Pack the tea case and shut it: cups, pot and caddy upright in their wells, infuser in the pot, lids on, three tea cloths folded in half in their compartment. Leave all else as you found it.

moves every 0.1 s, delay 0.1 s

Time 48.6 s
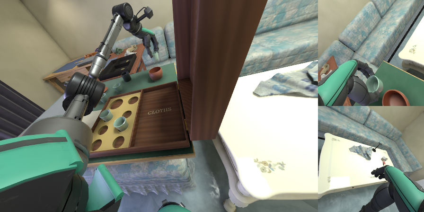C542 R585521239499600499562501578096t515488623i521606624m504606625r487607622l472604602e606528166 L475544404500600501456501410040t515482624i524428625m506426625r490458556l478458551e427533319 E542525

L461499469499509500500
L462499468499509499500
L464500466499509499500
L467500463499510500500
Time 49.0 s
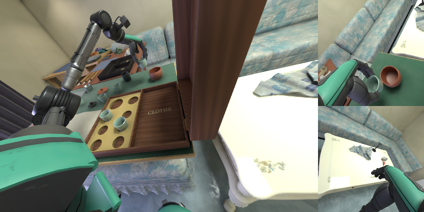C542 R585521239499600499562501578096t515488623i521606624m504606625r487607622l472604602e606528166 L459544391500600501445501417040t515482624i524428625m506426625r490458556l478458551e406533310 E542525

L473499459499512500500
L479499456499513500500
L486500454499514500500e473483461
L491501452499514499500e477489462
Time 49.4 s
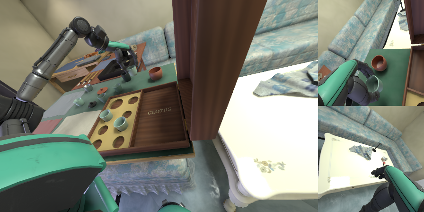C542 R585521239499600499562501578096t515488623i521606624m504606625r487607622l472604602e606528166 L448544374500600501431501428040t515482624i524428625m506426625r490458556l478458551e390525293 E542525

L494501451499514499500e481492463
L495501451499514500500e484495464
L496501451499514500500
L496500451499514500500
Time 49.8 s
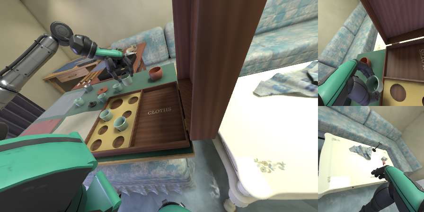C542 R585521239499600499562501578096t515488623i521606624m504606625r487607622l472604602e606528166 L446544353500600501418501443040t515482624i524428625m506426625r490458556l478458551e381521277 E542525

L495500450498514500500
L495501451498514500500
L496503453499514500500
L496507458499513500500
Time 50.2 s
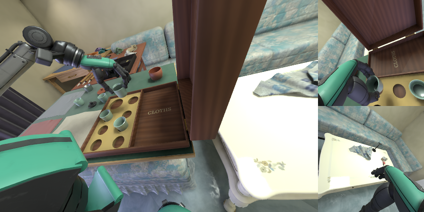C542 R585521239499600499562501578096t515488623i521606624m504606625r487607622l472604602e606528166 L444545335500600501409500458040t515482624i524428625m506426625r490458556l478458551e377522262 E542525

L497514471499508499500
L499521485
L500521494499501500500
L500516498
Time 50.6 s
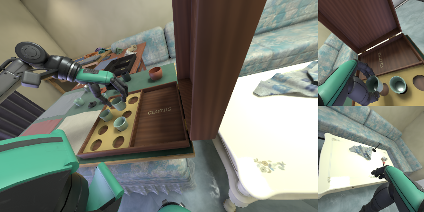C542 R585521239499600499562501578096t515488623i521606624m504606625r487607622l472604602e606528166 L443552322501600501405501470040t515482624i524428625m506426625r490458556l478458551e376525251 E542525

L500508500
hold
hold
hold
L499505501
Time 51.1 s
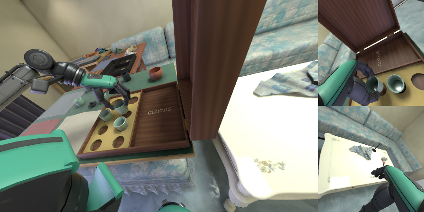C542 R585521239499600499562501578096t515488623i521606624m504606625r487607622l472604602e606528166 L443555322500600500405500470040t515482624i524428625m506426625r490458556l478458551e375525250 E542525

L499510502
L499512503
L499511502
L499510501t500486498r500499499
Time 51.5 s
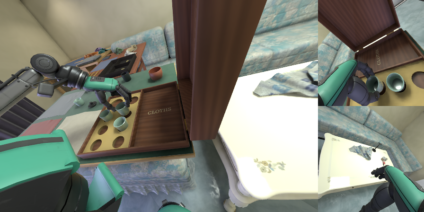C542 R585521239499600499562501578096t515488623i521606624m504606625r487607622l472604602e606528166 L443558323500600500405500470040t515482624i524428625m506426625r490458556l478458551e375525249 E542525

L500509500
L500508500
L500507500
hold
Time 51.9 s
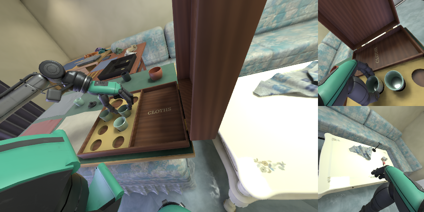C542 R585521239499600499562501578096t515488623i521606624m504606625r487607622l472604602e606528166 L443562323500600500405500470040t515483624i524428625m506427625r490457556l478458551e375525249 E542525

L500501500
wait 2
Lt500489498i499505499m500506498
Lt500496500i500502500m500502500
Lt500501500i500499500m500499500
Lt500501500
Lt500501500i500498500m500498500
Lt500502500i500497500m500497500
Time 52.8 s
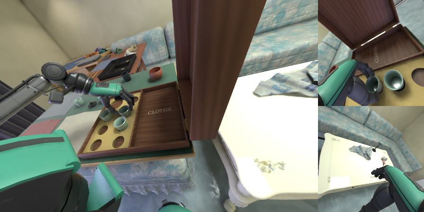C542 R585521239499600499562501578096t515488623i521606624m504606625r487607622l472604602e606528166 L443564323500600500405500470044t515485624i524427625m506425625r490457556l478458551e375525249 E542525

Lt500505500i500492500m500494500r500501501l500501501
Lt500507500i500490500m500491500r500501502
Lt500505500i500492500m500493500r500501505l501502505
Lt500502500r500501504l501501504
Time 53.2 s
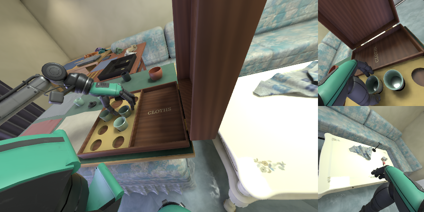C542 R585521239499600499562501578096t515488623i521606624m504606625r487607622l472604602e606528166 L443564323500600500405500470057t515490624i524418626m506418625r490458557l478459552e375525249 E542525

Lr500501507l500500504
Ll500501504
Lr500501505l501501504
Lr500500502
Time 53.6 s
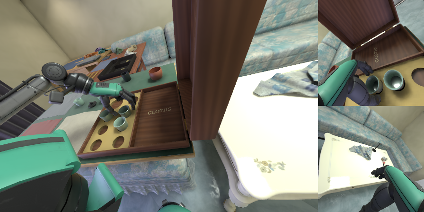C542 R585521239499600499562501578096t515488623i521606624m504606625r487607622l472604602e606528166 L443564323500600500405500470060t515491624i524416626m506416625r490459564l478461558e375525249 E542525

Lr500500501
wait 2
L500493499
L500486499e499503502
L500478500
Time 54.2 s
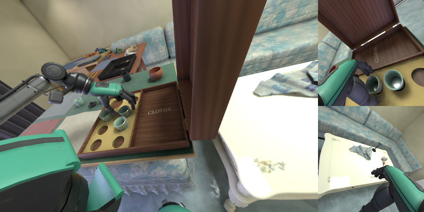C542 R585521239499600499562501578096t515488623i521606624m504606625r487607622l472604602e606528166 L443563323500600500405500470060t515491624i524416626m506416625r490460566l479461559e375525249 E542525

L500473501
L501470503
L503471509500499500500t500503500i500497500m500497500
L507478523500493500500i500496500
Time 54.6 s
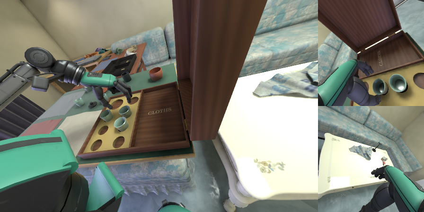C542 R585521239499600499562501578096t515488623i521606624m504606625r487607622l472604602e606528166 L443552324500600500405501470060t515491624i524416626m506416625r490460566l479461559e376526252 E542525

L511487538500488500500i500497500
L514494546500486500500t500504500i500496500m500496500
L515497548500486500500m500497500
L515498548500486500500t500505500i500495500m500495500
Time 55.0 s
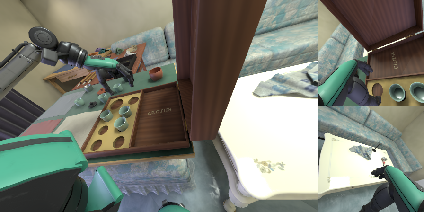C542 R585521239499600499562501578096t515488623i521606624m504606625r487607622l472604602e606528166 L447546335500600500409500459066t515494624i524413626m506413625r490460566l479461559e378522266 E542525

L515498548501485500500t500503500i500497500m500497500
L515498548501485500500t500506500i500495500m500494500
L515498548501486500500t500503500i500497500m500497500
L516499548501486500500t501506500i500494500m500494500
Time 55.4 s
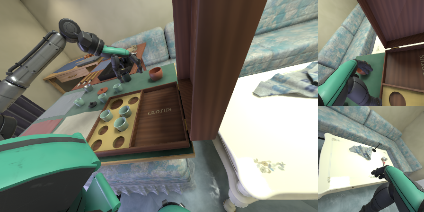C542 R585521239499600499562501578096t515488623i521606624m504606625r487607622l472604602e606528166 L454544358500600499421500439077t514499625i524407626m506407625r490460566l479461559e384522283 E542525

L517499547501485500500t501503500i500497500m500497500
L520500542502488500500t500506500i500494500m500494500
L522500536502492500500t500503500i500497500m500497500
L524501532501494501500t500505499i500495499m500494500
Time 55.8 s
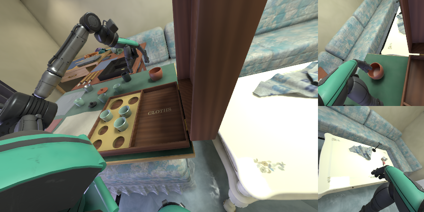C542 R585521239499600499562501578096t515488623i521606624m504606625r487607622l472604602e606528166 L461544378501600499434500425089t515505625i524401626m506402625r490460566l479461559e396530301 E542525

L525502529501495501500m500496500
L522507523501496501500t500504499i500496499m500495500e526506517
L517511517501496500500t500503499
L509512509
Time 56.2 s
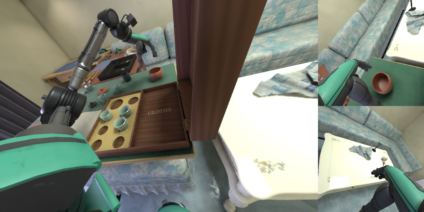C542 R585521239499600499562501578096t515488623i521606624m504606625r487607622l472604602e606528166 L471546390500600499440499420096t515510624i524396625m506396626r490460566l479461559e410535312 E542525

L502513503
L499508500
hold
L500500499
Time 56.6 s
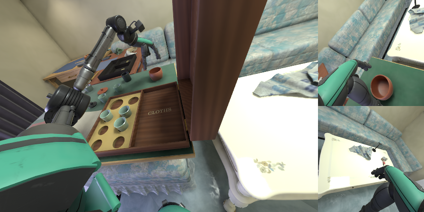C542 R585521239499600499562501578096t515488623i521606624m504606625r487607622l472604602e606528166 L473551392501600499442500419096t515512623i524394624m506394626r490460566l479461559e412536313 E542525

hold
hold
L500505500
L501511500
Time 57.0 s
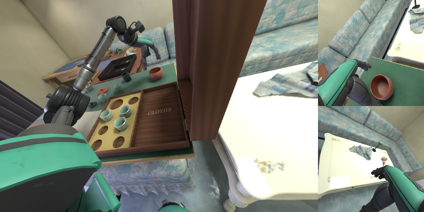C542 R585521239499600499562501578096t515488623i521606624m504606625r487607622l472604602e606528166 L473551392501600500442500419096t515512623i524394624m506394626r490460566l479461559e411536313 E542525

L502516501
L502518501
L500519500
L499518500
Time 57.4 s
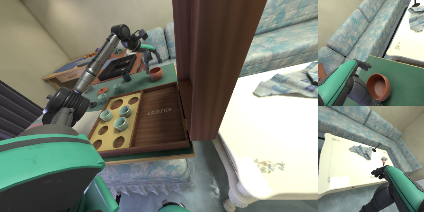C542 R585521239499600499562501578096t515488623i521606624m504606625r487607622l472604602e606528166 L474558393500600499442500419096t515512623i524395624m506394626r490460566l479461559e410537312 E542525

L500516500
L500513499
L500507499
hold
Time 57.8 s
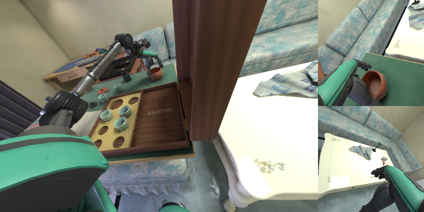C542 R585521239499600499562501578096t515488623i521606624m504606625r487607622l472604602e606528166 L474565393500600500442500419096t515512623i524395624m506394626r490460566l479461559e408538310 E542525

hold
Lt500490502i500505501m500505500
Lt500484502i500511501m500511500
Lt500485501i500513501m500511500
Lt500490500i500511500m500511500
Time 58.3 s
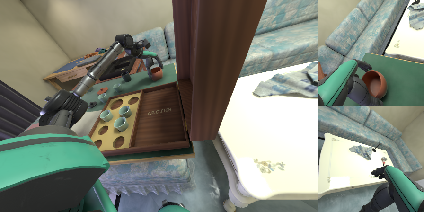C542 R585521239499600499562501578096t515488623i521606624m504606625r487607622l472604602e606528166 L474565393500600500442500419083t515501625i524403626m506402626r490460566l479461559e408538310 E542525

Lt500496500i500509500m500511500
Lt500498500i499499500m500501500
Lt500488501i499502501m500502500r500500497l500499498
Lt501477500i499505501m500504500l501500497
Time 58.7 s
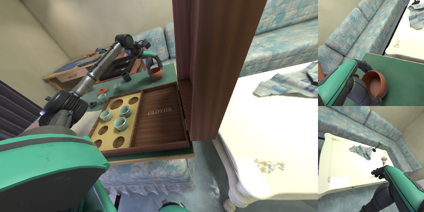C542 R585521239499600499562501578096t515488623i521606624m504606625r487607622l472604602e606528166 L474565393501600500442500419074t515497625i524409626m506408626r490460566l479461559e408538310 E542525

Li499509500m500508499r500500497l501500497
Lt501480498i499512500m500512499r500500497l501500498
Lr500500497l500500498
L500500500i499512500l500500498
Lt500479498r500500497l500500498
Ll500499498
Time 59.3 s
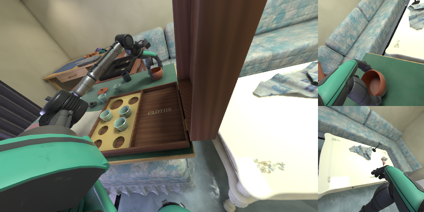C542 R585521239499600499562501578096t515488623i521606624m504606625r487607622l472604602e606528166 L474565393501600500442500419070t515494625i524410626m506408625r490460560l479461554e408538310 E542525

hold
Lr500499498l500499498
hold
L499496500
L499491500i499510500r500499499l500499499
L500483500
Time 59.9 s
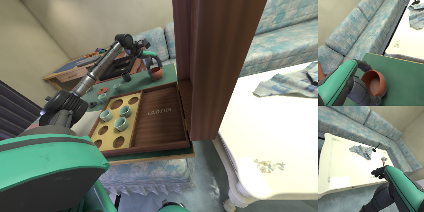C542 R585521239499600499562501578096t515488623i521606624m504606625r487607622l472604602e606528166 L474564393500600499442500419070t515494625i524410626m506408625r490459557l478459552e408538310 E542525

L501476500
L500471498r499499499
L497468496
L489471490501502500500
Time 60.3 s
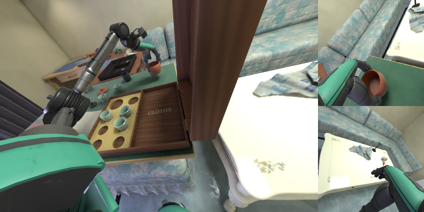C542 R585521239499600499562501578096t515488623i521606624m504606625r487607622l472604602e606528166 L474554392501600500442500419070t515494625i524410626m506408625r490458556l478458551e410538312 E542525

L480479481500505501500
L471488474500506501500
L468494471500506500500
L467498469500507500500
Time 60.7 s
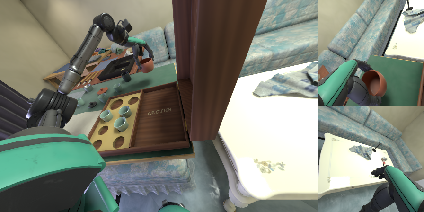C542 R585521239499600499562501578096t515488623i521606624m504606625r487607622l472604602e606528166 L464546384500600500436500423070t515494625i524410626m506408625r490458556l478458551e403534307 E542525

L466499468499507500500e465477461
L466499468499507500500e471480461
L466499468499506500500
L466500468499507500500
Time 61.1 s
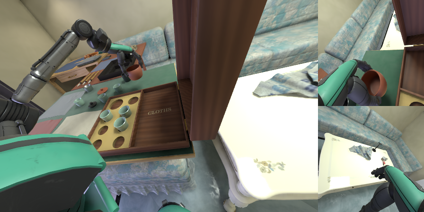C542 R585521239499600499562501578096t515488623i521606624m504606625r487607622l472604602e606528166 L450546370499600501429500430070t515494625i524410626m506408625r490458556l478458551e389524291 E542525

L466499469500507500500
L466499469500507500500
L466499469499506500500
L467500469499506500500
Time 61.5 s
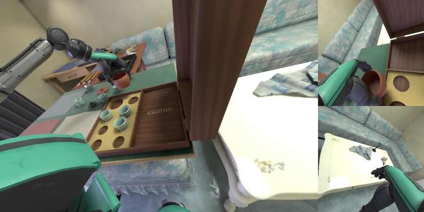C542 R585521239499600499562501578096t515488623i521606624m504606625r487607622l472604602e606528166 L436546357499600501422500437070t515494625i524410626m506408625r490458556l478458551e380519273 E542525

L469501471499507500500
L475506476499506500500
L483514484
L491517492
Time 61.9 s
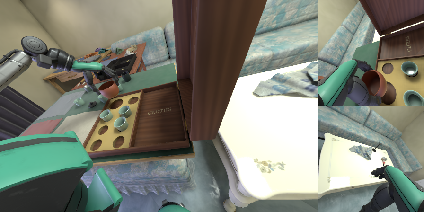C542 R585521239499600499562501578096t515488623i521606624m504606625r487607622l472604602e606528166 L424548346500600501417500444070t515494625i524410626m506408625r490458556l478458551e377519259 E542525

L496516497
L499510499
L500504500
hold
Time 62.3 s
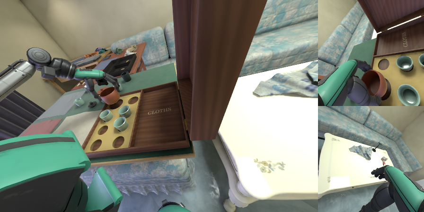C542 R585521239499600499562501578096t515488623i521606624m504606625r487607622l472604602e606528166 L423554344500600500417500444070t515494625i524410626m506408625r490458556l478458551e376520255 E542525

hold
hold
L499504500
L498510500
L498512501
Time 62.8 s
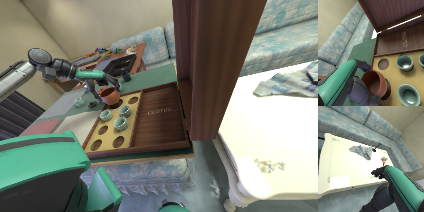C542 R585521239499600499562501578096t515488623i521606624m504606625r487607622l472604602e606528166 L423555344499600500417500444070t515494625i524410626m506408625r490458556l478458551e376521255 E542525

L499512501
L500510500
L500509499
L500508499t502479499r500499500e499505499
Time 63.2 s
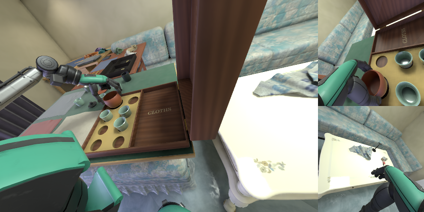C542 R585521239499600499562501578096t515488623i521606624m504606625r487607622l472604602e606528166 L422560345500600500418500443070t515494625i524410626m506408625r490458556l478458551e376521255 E542525

L500507500
L500504500
L500501500500501500500
hold
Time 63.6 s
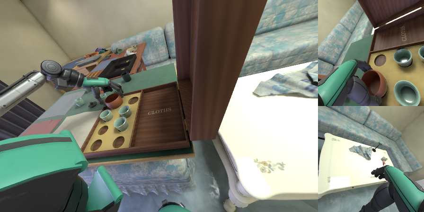C542 R585521239499600499562501578096t515488623i521606624m504606625r487607622l472604602e606528166 L422563345500600500417500444070t516494625i524410626m506408625r490457556l478458551e376523255 E542525

L500501500500500500500
hold
Lt500484499i499508500m500507499
Lt500495500i500503500m500503500
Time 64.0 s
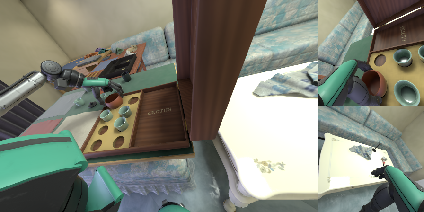C542 R585521239499600499562501578096t515488623i521606624m504606625r487607622l472604602e606528166 L422563345500600501417500444070t516494625i524410626m506408625r490457556l478458551e376523255 E542525

Lt500501500i500499500m500499500
Lt500501500i500499500m500499500
L499501500t500501500i500498500m500498500
Lt500502500i500498500m500498500
Lt500507500i500494500m500494500r500501501l500501501
Lt500509500i500493500m500494500r500500503
Li500495500m500496500r500502506l501502505
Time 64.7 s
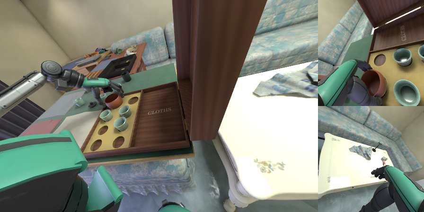C542 R585521239499600499562501578096t515488623i521606624m504606625r487607622l472604602e606528166 L422563345500600500417500444079t516499625i524406625m506405625r490457556l478459551e376523255 E542525

Lr500501503l501501504
Lr500503504l501502504
Lr500502503l500500504
Lt499500500
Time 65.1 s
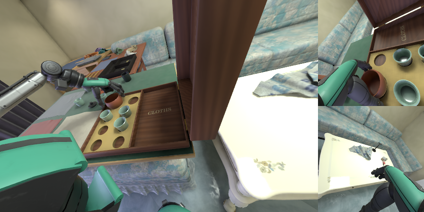C542 R585521239499600499562501578096t515488623i521606624m504606625r487607622l472604602e606528166 L422563345500600500417500444091t516506625i524401625m506401625r490459561l478461556e376523255 E542525

Lr500500502
Ll501500501
Lr500499502
hold
L500498500
L501492500
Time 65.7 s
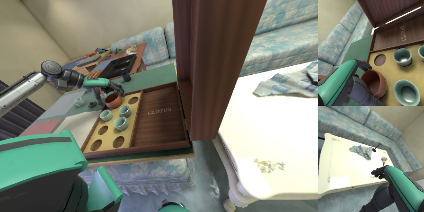C542 R585521239499600499562501578096t515488623i521606624m504606625r487607622l472604602e606528166 L422563345500600500417500444091t515506625i524401625m506401625r490460566l479461559e376523255 E542525

L501485500
L500478499
L500472500
L500469502
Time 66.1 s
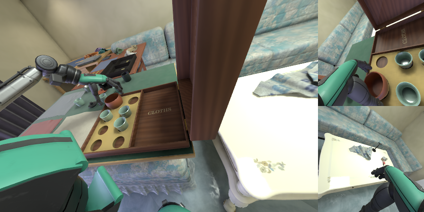C542 R585521239499600499562501578096t515488623i521606624m504606625r487607622l472604602e606528166 L422558345500600501417500444091t515506625i524401625m506401625r490460566l479461559e376522255 E542525

L500470507500499500500t500498500i500502500m500502500
L500477522500495500500t500495501i500503500m500503500
L500486537500491500500t500499500i500502500m500502500
L500495545500489500500t500498500i500501500m500502500
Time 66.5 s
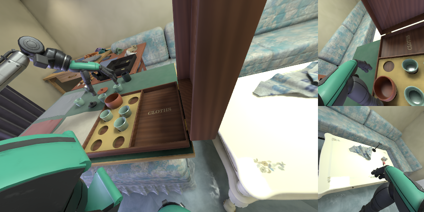C542 R585521239499600499562501578096t515488623i521606624m504606625r487607622l472604602e606528166 L422545349500600501419500442087t515504625i524403625m506402625r490460566l479461559e377520261 E542525

L500499547500488500500t500491501i500504501m500505500r500500498l500500498
L500500548500488500500t500498499i500502500m500502500r500500501l500500501
L500500548501488500500t500497500i500503500m500503500r500500499l500501500
L500500548501488500500t500504499i500499499r500500501l500500501
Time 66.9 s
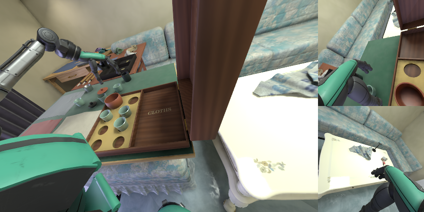C542 R585521239499600499562501578096t515488623i521606624m504606625r487607622l472604602e606528166 L422544369500600499430500429077t515498625i524406626m506406625r490460565l479461558e382519277 E542525

L500499549501488500500t500500499i500500499m500501500
L500499549501488501500t500494500i500502500m500503500r500500499
L500500548501488501500t500499500r500500501
L499501547501488500500t500498500i500503500m500501500
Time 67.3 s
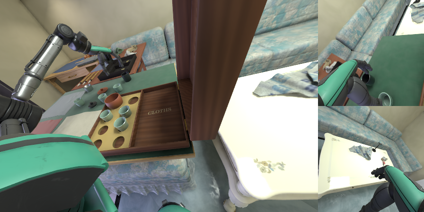C542 R585521239499600499562501578096t515488623i521606624m504606625r487607622l472604602e606528166 L422543389500600499443500418076t515498624i524406625m506408625r490460566l479461559e392526295 E542525

L500503543501489500500t500493500i500505500m500504500r500500499l500500499
L501509533501493501500t500499500i500502500m500501500r500499500l501500500
L501515522501497502500t500495500i500503500m500504500r500500499
L499516513t500503500i500499500m500499500r500500501l500500501
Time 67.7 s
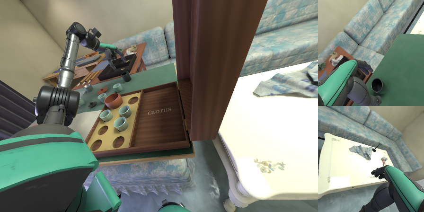C542 R585521239499600499562501578096t515488623i521606624m504606625r487607622l472604602e606528166 L422545405502600499455500411068t515494625i524411625m506411625r490460566l478461559e409533311 E542525

L499513507
L499507504i500499500
hold
hold
